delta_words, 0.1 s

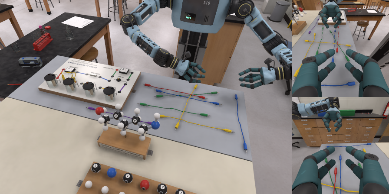R 286 566 727, 91 31 -29, -30 0 -95, 24, tips 19 -20 131, 19 20 131, -19 20 131, -19 -20 131. L 492 567 706, -84 47 28, 32 0 95, 24, tips 19 20 131, 19 -20 131, -19 -20 131, -19 20 131. Base. Camera 1585, 1 70 71, 100 -2 0

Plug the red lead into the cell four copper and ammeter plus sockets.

R left 1 tipaway 0i500500500m500500500r500499500 L left 1 tipaway 0 open 1t500500500i500500500m500500500r500500500 B490517510
